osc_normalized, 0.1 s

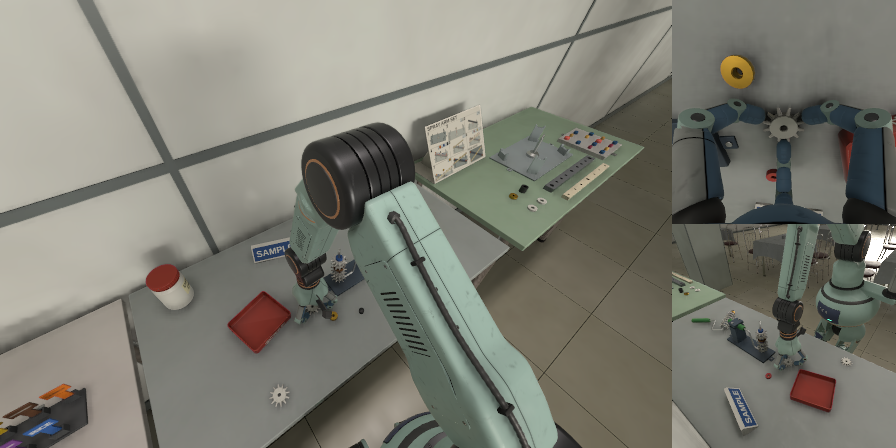R 422 118 -1, -1 0 -100, 30 95 0, 44, tips 0 -31 132, 26 15 132, -26 15 132. Base. Camera 46 182 754, 65 -24 -73, -35 -94 0

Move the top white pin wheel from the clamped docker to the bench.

[0.000, 0.000, 0.000, 0.000, 0.000, 0.000, 0.28, 0.000, 0.000, 0.000, 0.000, 0.000, 0.000, 0.000, 0.000, 0.000, 0.000, 0.000, 0.000]
